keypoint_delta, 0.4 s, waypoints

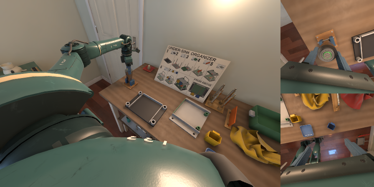R 462 248 -72, 0 100 0, 79 0 -62, 110. L -88 403 621, 1 100 0, 30 0 -95, 58. Base. Head 38 47. Camera 545, 0 73 68, 100 0 0

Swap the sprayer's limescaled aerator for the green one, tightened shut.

R500500500 L500500499438501520562499484 B500500500
